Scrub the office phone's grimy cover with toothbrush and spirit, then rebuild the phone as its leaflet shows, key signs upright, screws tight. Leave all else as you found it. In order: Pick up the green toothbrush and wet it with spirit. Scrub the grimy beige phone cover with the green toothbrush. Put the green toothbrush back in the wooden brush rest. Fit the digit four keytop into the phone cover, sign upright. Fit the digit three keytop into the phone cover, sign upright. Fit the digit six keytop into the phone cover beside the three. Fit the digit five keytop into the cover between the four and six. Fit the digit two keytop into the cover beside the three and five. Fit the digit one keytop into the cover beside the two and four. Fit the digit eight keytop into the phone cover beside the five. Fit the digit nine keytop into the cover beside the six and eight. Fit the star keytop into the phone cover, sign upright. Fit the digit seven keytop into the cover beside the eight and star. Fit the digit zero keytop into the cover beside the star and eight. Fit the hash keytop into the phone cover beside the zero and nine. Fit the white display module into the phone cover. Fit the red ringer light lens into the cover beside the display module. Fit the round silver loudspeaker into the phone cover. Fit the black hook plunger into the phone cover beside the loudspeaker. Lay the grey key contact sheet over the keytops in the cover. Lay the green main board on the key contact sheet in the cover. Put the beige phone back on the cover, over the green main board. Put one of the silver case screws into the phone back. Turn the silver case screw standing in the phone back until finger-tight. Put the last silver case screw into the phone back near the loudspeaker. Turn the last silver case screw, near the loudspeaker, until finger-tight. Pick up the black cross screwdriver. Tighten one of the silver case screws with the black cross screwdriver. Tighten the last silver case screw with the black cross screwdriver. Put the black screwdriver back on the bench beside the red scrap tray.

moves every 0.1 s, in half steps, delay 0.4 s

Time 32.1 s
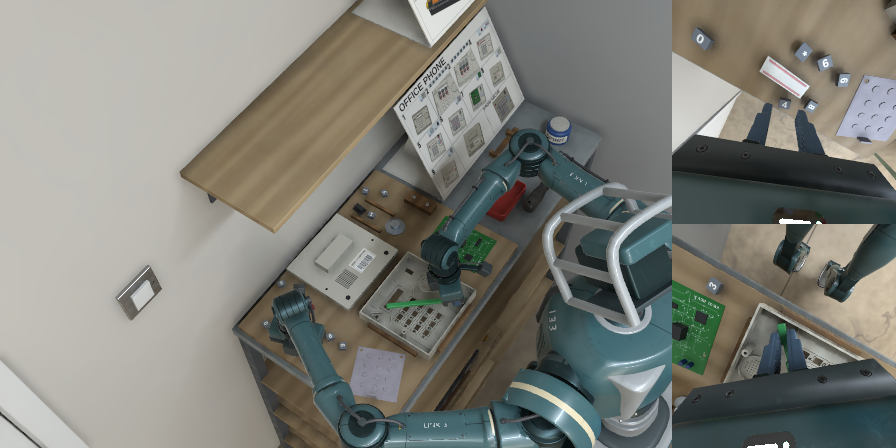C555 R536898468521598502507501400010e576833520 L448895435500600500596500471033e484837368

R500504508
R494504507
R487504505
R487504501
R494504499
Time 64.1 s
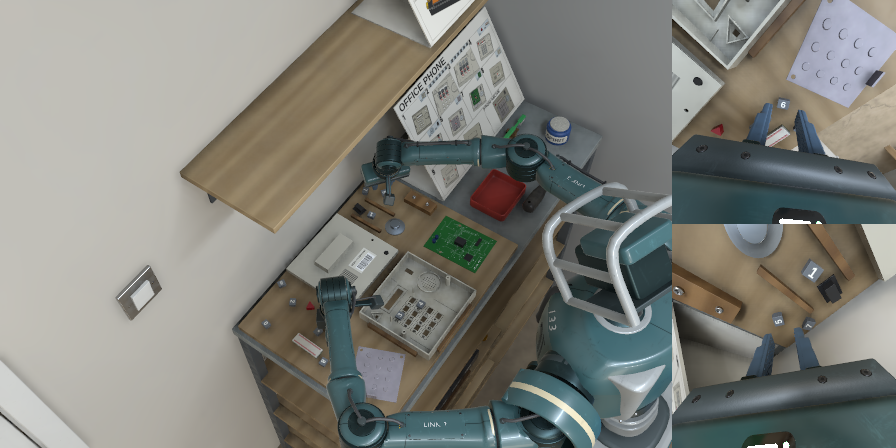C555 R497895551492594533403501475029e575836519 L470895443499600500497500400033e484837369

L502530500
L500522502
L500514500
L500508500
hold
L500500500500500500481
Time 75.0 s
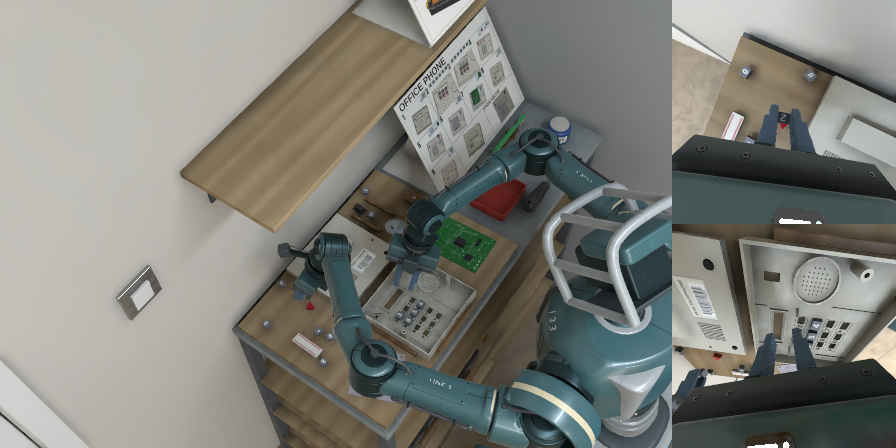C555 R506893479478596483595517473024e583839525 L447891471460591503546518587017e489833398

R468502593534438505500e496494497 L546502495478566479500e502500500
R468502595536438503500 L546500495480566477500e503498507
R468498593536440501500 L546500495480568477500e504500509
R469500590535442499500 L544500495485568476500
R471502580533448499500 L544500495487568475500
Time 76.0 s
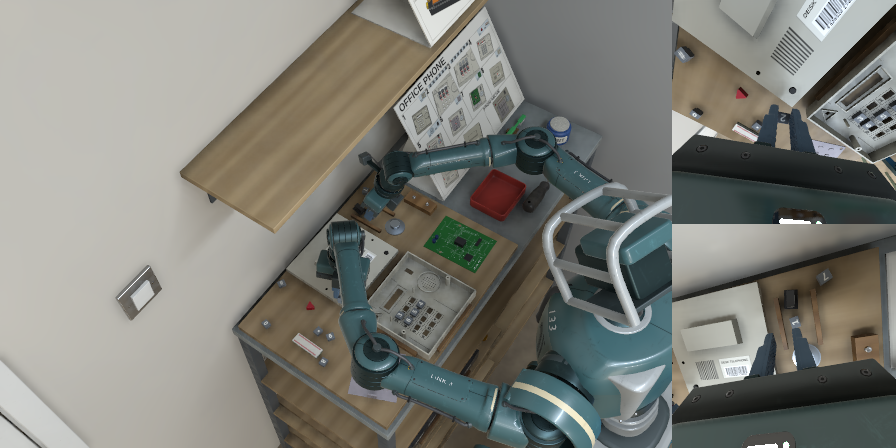C555 R489893530471595515556504583024e580836523 L472891468493599489596504471017e490832401

L544500495500566469500
L546500495503566468500
L546500495505566468500
L546500495507564467500
L544500495509564467500
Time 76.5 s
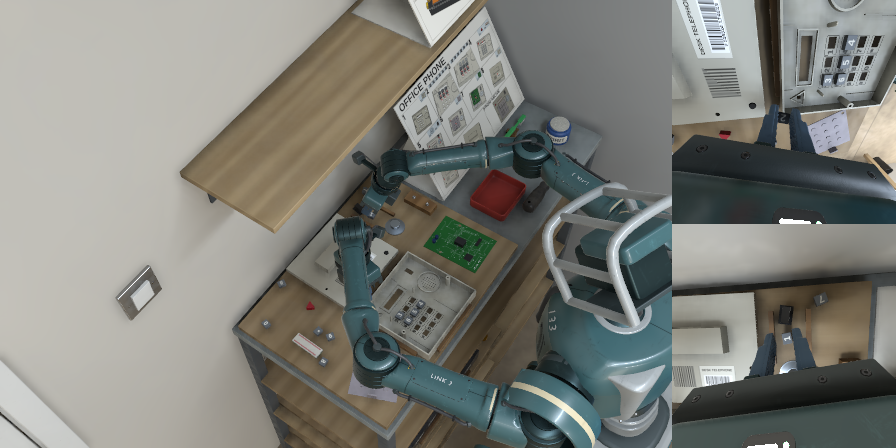C555 R488896534471594517548499588024e579838522 L484891467510598483557480420017e491834402

L544500495511564466500
L546500495514562464500
L542506494515558466500e503506507
L538514496514552470500e504504503
L525522497510534480500e503512505
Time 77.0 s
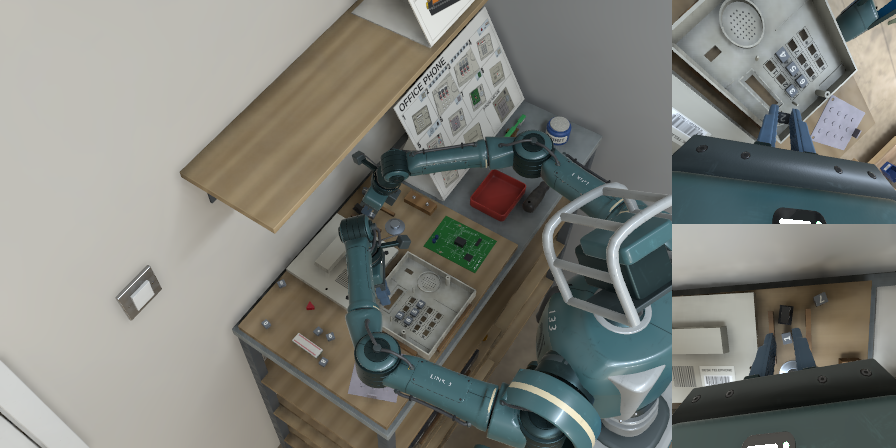C555 R488896534470594517548499588024e579838522 L497891466526593476492477403017e491839404

L515526499506518489500
L504516499503508495500
hold
hold
L502506502
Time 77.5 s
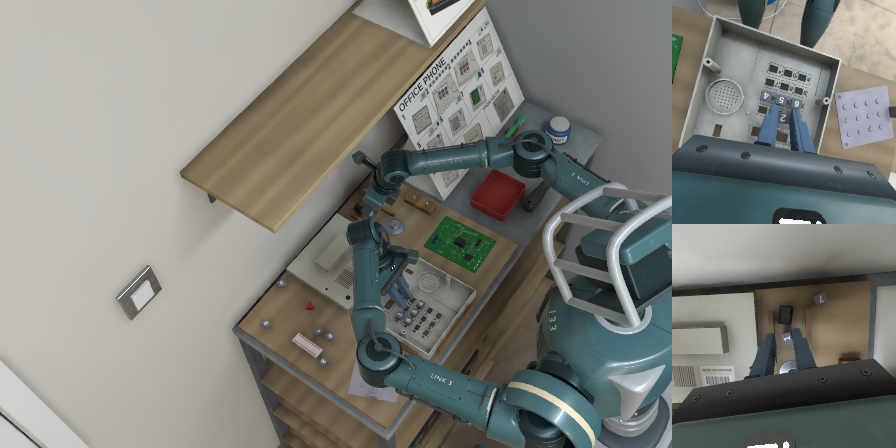C555 R488896534470594517548499588024e579838522 L507894464539587471443498418017e492842406

R502500500 L503512505500498500500
R506504499 L503514505
R509510498498500502500 L500512502
R507518497 L500510500
R502524500 L500506500
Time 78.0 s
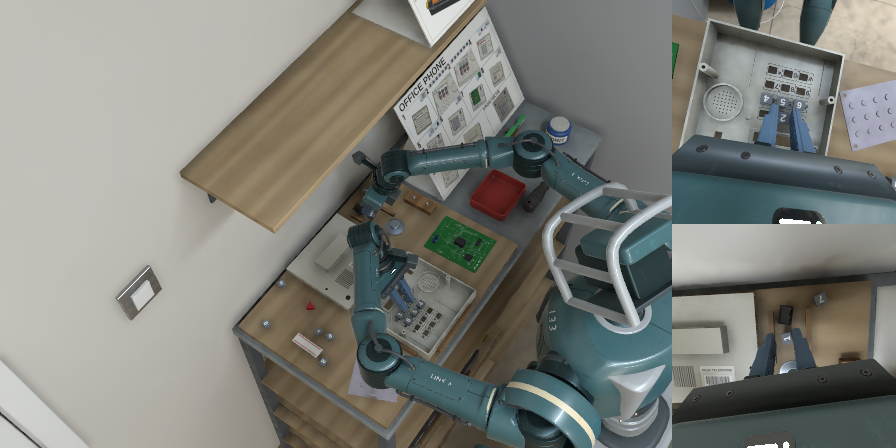C555 R488896534470594517548499588024e579838522 L508897464540587471440501420017e493844406

R500524500 L498504500
R500520500 L498504500
R500512500 L500504498
R500506500
R500504500
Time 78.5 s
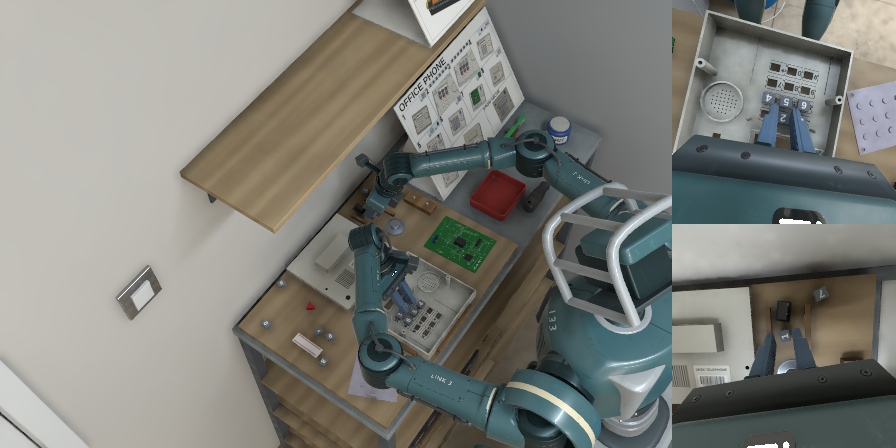C555 R489899534470594516548500588024e581840524 L508900465540587471441501419017e493845407

R500502500500500500486 L500502500500500500510
L500502500500500500507
hold
hold
R500496500 L500498500
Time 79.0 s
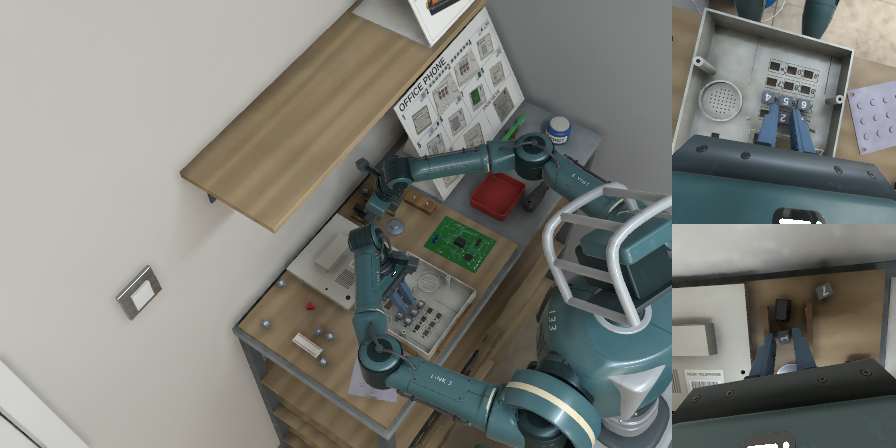C555 R489902534470594516548500588024e581841523 L508900465540587471441501419017e493845406

R500478500500500500495 L498484498
R500456498500502500500e500470502 L491468494502500502500e495492497
R508430479496516497500 L471466482505498507500e485478474
R517416459493534494500 L452474467508498512508e476466450
R524432435491550492500e492458490 L428486452512498519500e469474434
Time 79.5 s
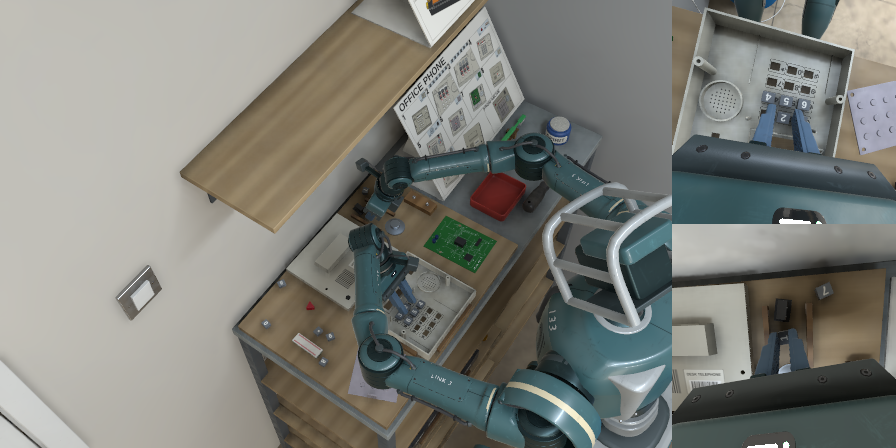C555 R489902534470594516548500588014e581841523 L508900465540587471441500420024e493845407

R531458419489564492500e481460482 L410494442515498524500
R534480413491570492500e478474479 L402500439515496524500
R535496411494572491500e475490474 L403502437515496524500
R532500415496572491500e472490470 L402500439517496526500
R535502411499572494500e465490464 L402500439517496526500
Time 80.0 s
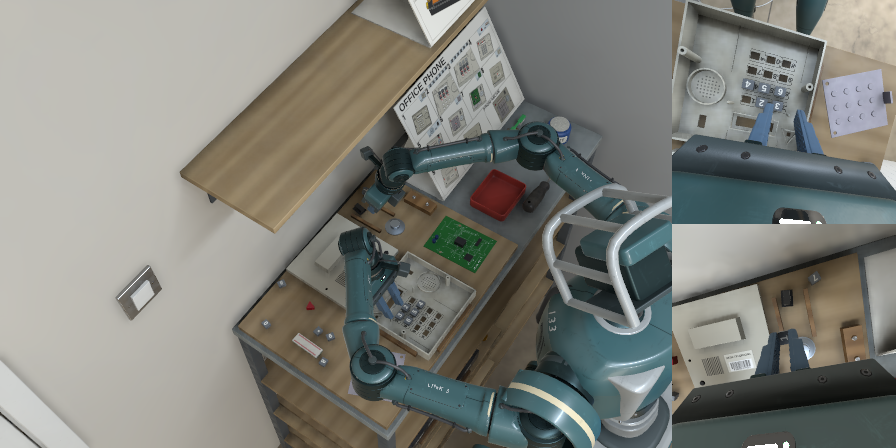C555 R493885525476595519567502574014e580831523 L498893458532592477442500419032e488840396

R535502411503572495500 L412500443514496521500
R534502413505572495500 L428504452512498519500
R534512415507572495500 L451510469507498514500
R534526415509570496500 L475516484503500507500
R530548423511564496500e463524451 L489512494502500502500
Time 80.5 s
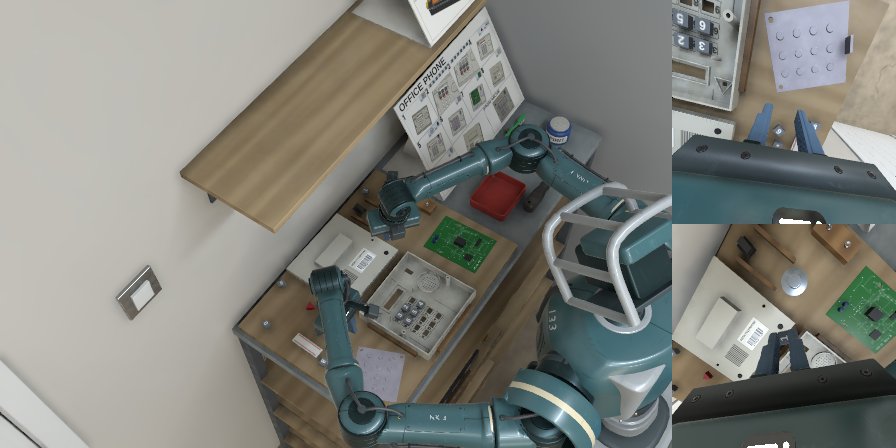C555 R501882501497597524599499516014e573826516 L471893441510599493445500417032e484837372

R526566436513554499500e470528457
R514558460508534500500
R506540483502514500500
R501518496
hold
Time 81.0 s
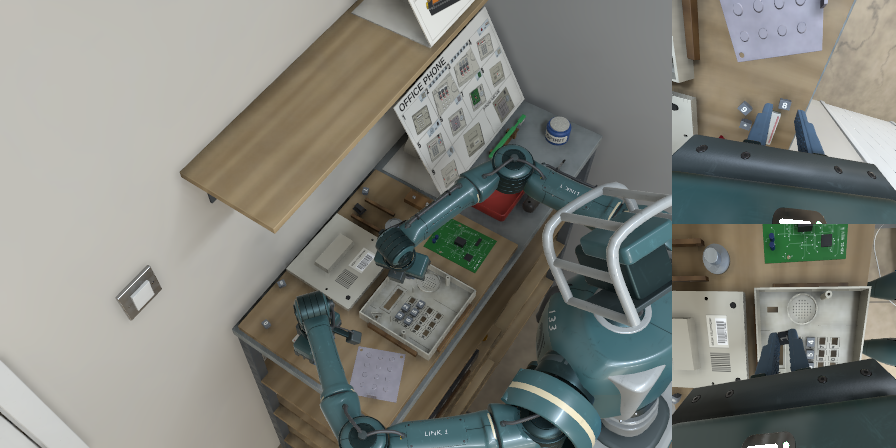C555 R510888478517594528588498452014e563829504 L459896433500600500446500416032e484838363

R500500500500500500500
hold
hold
R498504500
R494510499
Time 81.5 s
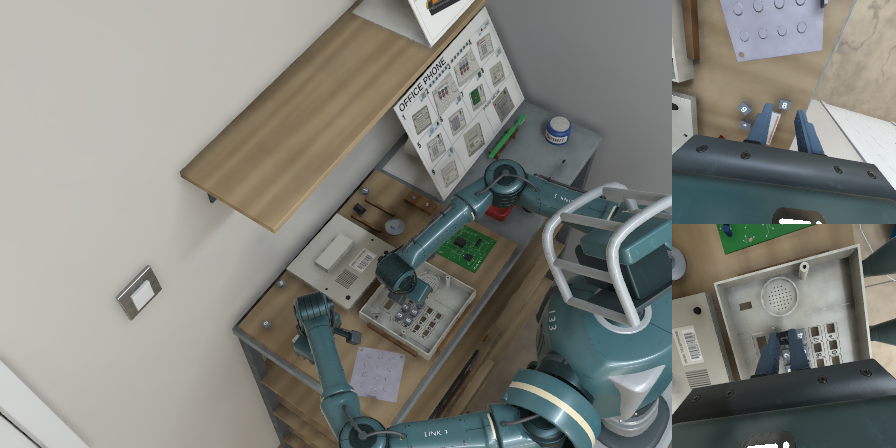C555 R512897472522593528580500439014e561834500 L459895433500600500446500416032e484838363

R496512499
R498510500 L500502500
R500506500 L500514500
R500506500 L500526500
R500506500 L500528498
R500504502 L500524498
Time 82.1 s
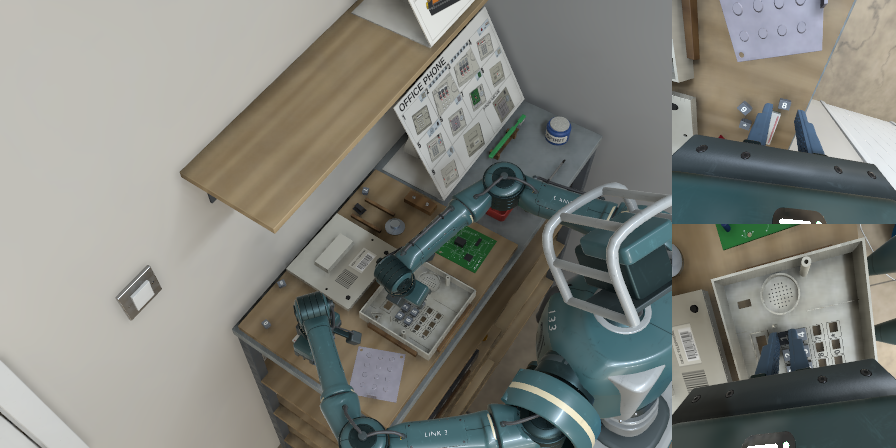C555 R512899472522593528579500439014e560835499 L459896434500600500446500416032e484838363

R500502500 L500516500
L500508500
hold
R500502500500502500510 L500502500502500500482
R500502500500502500507
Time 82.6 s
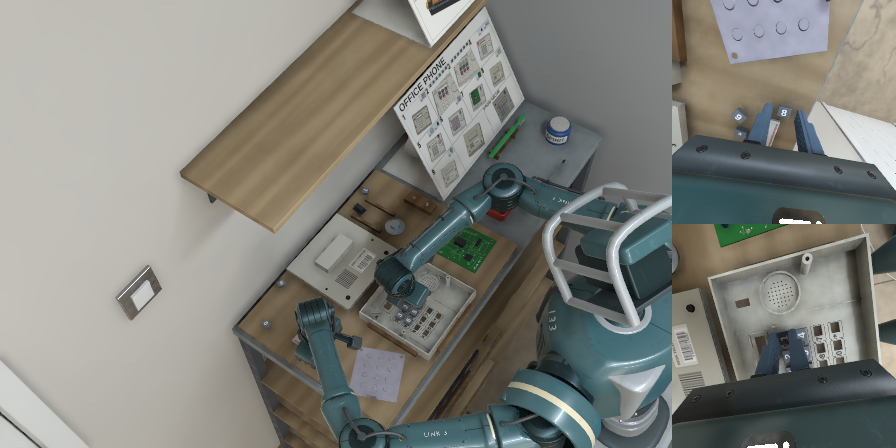C555 R512900472522593528580500439014e560836499 L459901433500600500446500416032e484840363

R500502500500500500500 L500500500
hold
R500498502 L500496500500500500494
R499482506500496500500 L502480500
R495468515500490502500 L505462503498494500500
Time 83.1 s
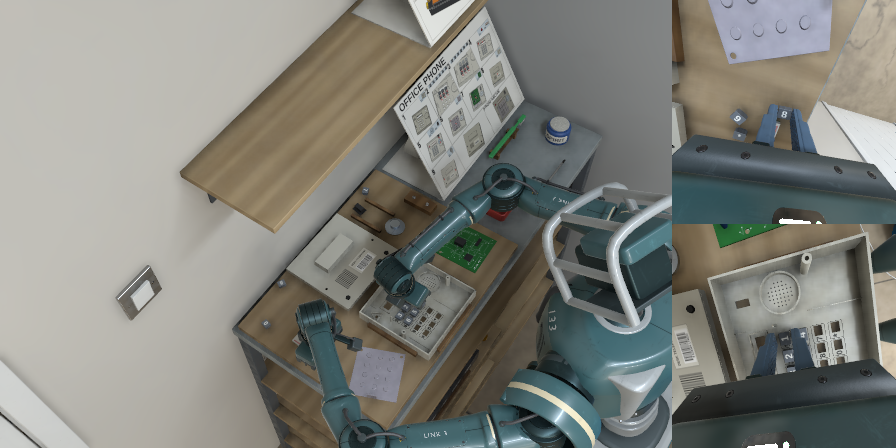C555 R511901472522593528579500439021e560836499 L459902433500600501446500416017e484840363

R486470540497474505500 L517454508498474500500
R475480568494456509514 L530458514500454500500
R469490588494444511500 L539474518500438500500
R468496595496438511500e543486558 L545492520500430498500e502492511
R465500599502436511500 L549500520500426498500e498494512
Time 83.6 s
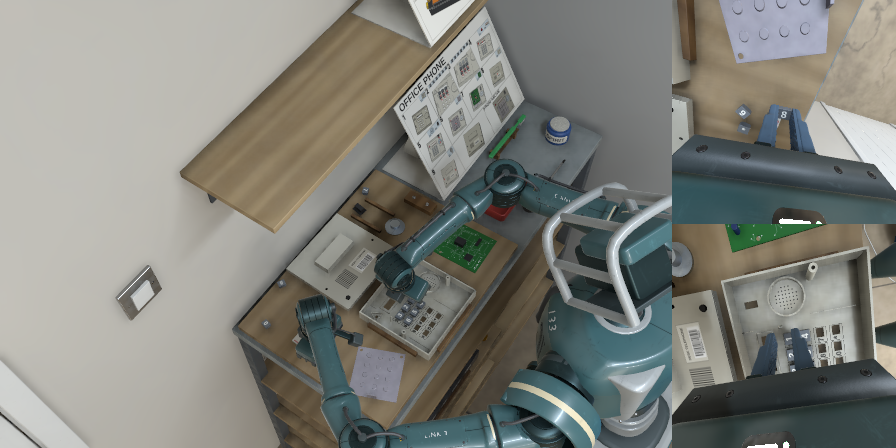C555 R511896475519594529583500444021e561834500 L460897434500600500450500413017e484839363

R465500601506434511500 L549500520500426500500e499498514
R465500597508436512500 L547500520498426500500e499498514
R465500599512436513500 L549502520498424498500e499500514
R465498601516436512500 L548500522500424498500e499498516
R465500599518438512500 L546500522500426500500e500496520
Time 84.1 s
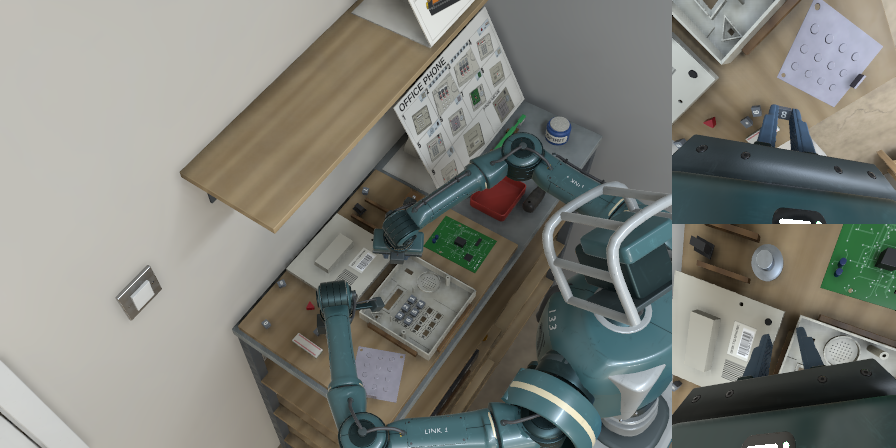C555 R502894500494595530600508496035e571830514 L472892439500600500510500400017e484836364

R465500599522438513500 L546500522500426500500
R465502599526440512500 L549500520500426500500
R465498599530442512500 L549498520500426500500
R466500593530446512500 L547500520500424498500
R473500572525460509500 L547500520500426498500
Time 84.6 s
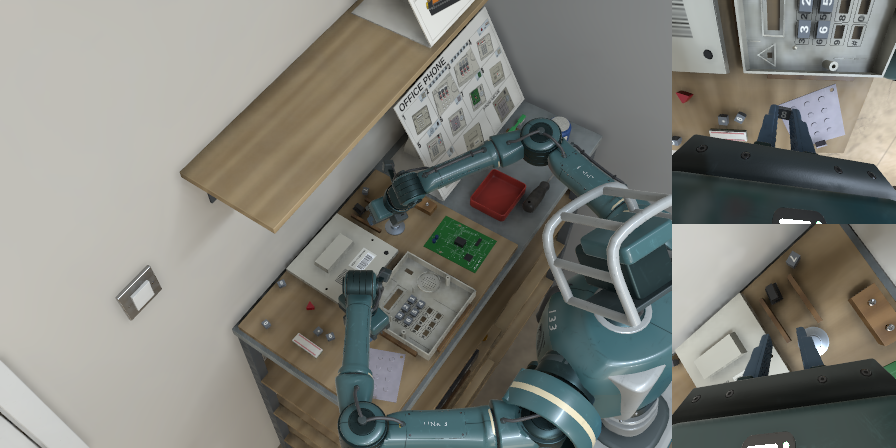C555 R493894528466589530583514554035e583831525 L485892445500600500572500431017e484835369

R482500549519474508500 L549500520498426498500
R491498523509488504500 L546500522498426500500
L546500522500424500500
L549500520500424500500
L549502520500426500500e505494534
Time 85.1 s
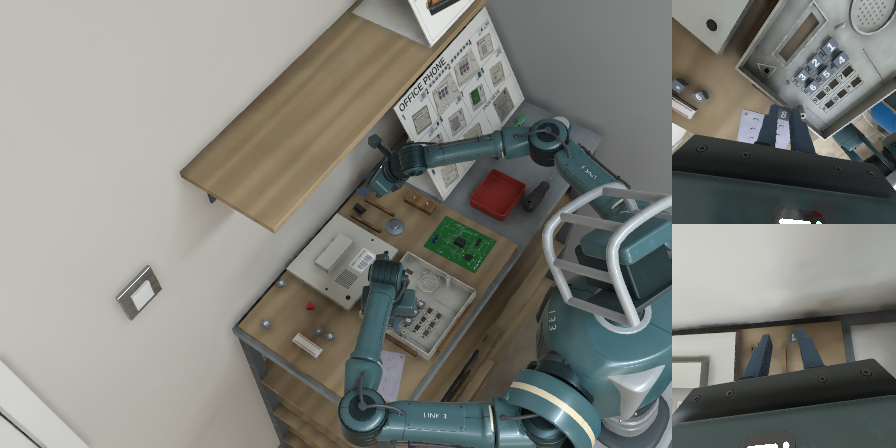C555 R485894551445578529548501588035e589837529 L498892450501600501600499494017e484835375

L545506520500430500500e506496532
R500502500 L539512516500436498500e508502532
L526522512498456498500
L513524507500478500500
L506518501
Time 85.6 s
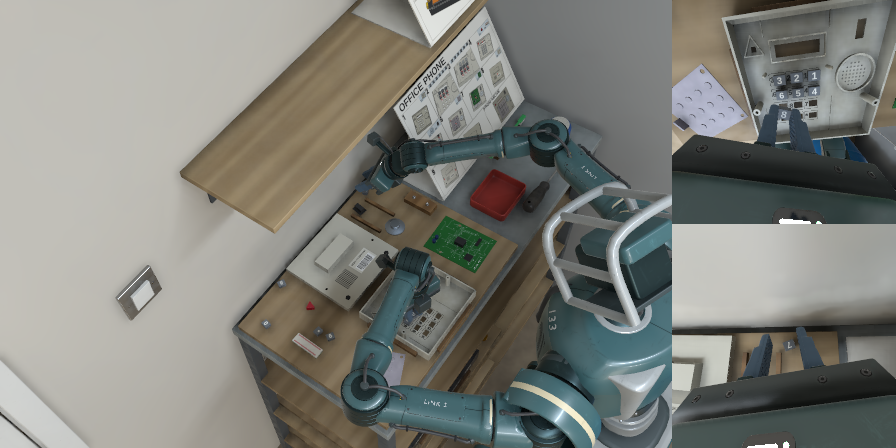C555 R484894553443577529545499589035e589838530 L512892456500600501580499560017e485835385

L502506500500498500500
hold
hold
L498506502
L498512502
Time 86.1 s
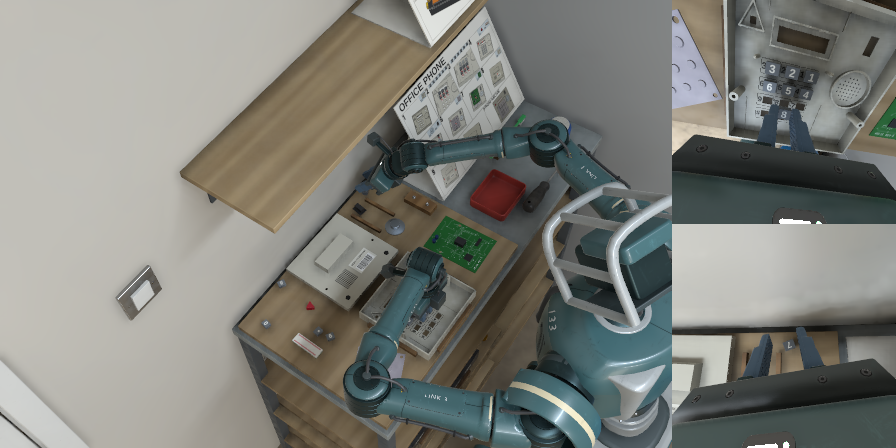C555 R484894553443577529545499589035e589838529 L517897458501600501560499580017e486837389

L498514502
L500512500
L500508500
L500506500
L500506500
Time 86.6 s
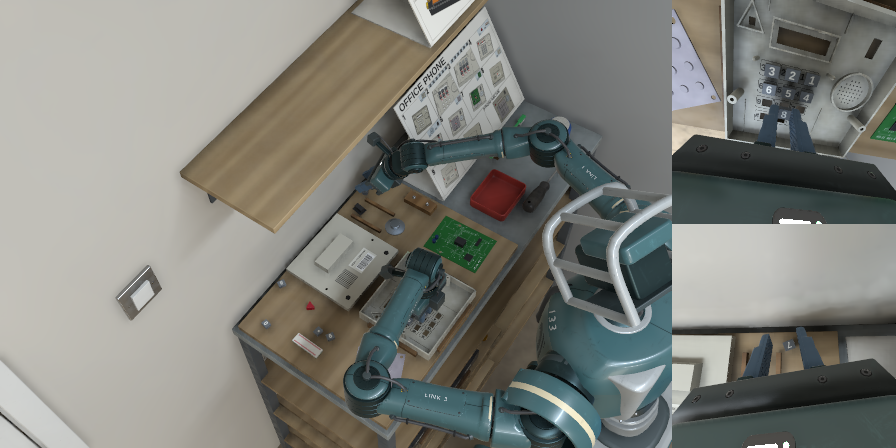C555 R484894553443577529545499589035e589838529 L516899459501600501560499580017e486838390

L500506500
L500506500
L500506500
L500504500
L500502500500500500510
